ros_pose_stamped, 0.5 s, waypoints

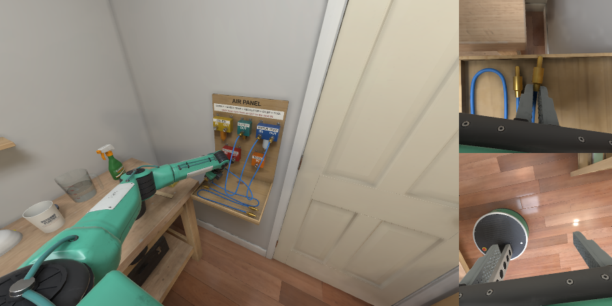R 371 -443 305, 0 0 -100, 0 -100 0, 110. L 717 441 40, 8 40 -91, 98 -20 0, 9. Base. Head 26 32. Camera 137 38 668, 77 37 -53, 43 -90 0
right_pose: {position: {x: 0.3709, y: -0.4434, z: 0.3054}, orientation: {x: -1.000, y: 0.000, z: 0.001, w: 0.001}}
right_gripper: {position: 0.1100}
left_pose: {position: {x: 0.7172, y: 0.4412, z: 0.0399}, orientation: {x: -0.757, y: -0.620, z: -0.161, w: 0.129}}
left_gripper: {position: 0.0089}
base: {forward: 0.0000, left: 0.0000, turn_left: 0.000}
head: {pan: 0.446, tilt: 0.550}

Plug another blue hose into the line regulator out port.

right_pose: {position: {x: 0.3702, y: -0.4429, z: 0.3058}, orientation: {x: -1.000, y: 0.000, z: 0.001, w: 0.000}}
left_pose: {position: {x: 0.6909, y: 0.4730, z: 0.1399}, orientation: {x: -0.789, y: -0.580, z: -0.167, w: 0.118}}
left_gripper: {position: 0.0000}
base: {forward: 0.0004, left: 0.0001, turn_left: -0.001}
